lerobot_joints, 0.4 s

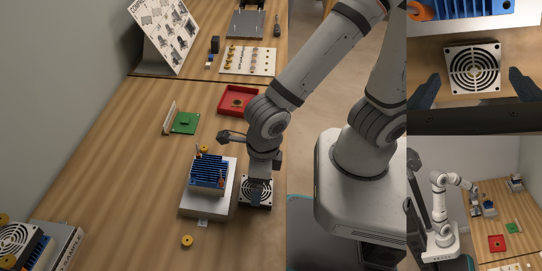R joints -38 5 132 -1 43 36, 337 215 56, 1 -1 -100, 6 -100 1, 98. Torso joints 360. Camera 324 642 650, 22 -67 -71, -96 -26 -6
{"j1.pos": -38.4, "j2.pos": 4.9, "j3.pos": 132.3, "j4.pos": -1.1, "j5.pos": 42.8, "j6.pos": 35.5, "grip.pos": 89, "t1.pos": 359.6}

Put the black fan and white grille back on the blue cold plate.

{"j1.pos": -38.3, "j2.pos": 6.4, "j3.pos": 133.1, "j4.pos": -1.1, "j5.pos": 40.5, "j6.pos": 35.6, "grip.pos": 89, "t1.pos": 359.6}
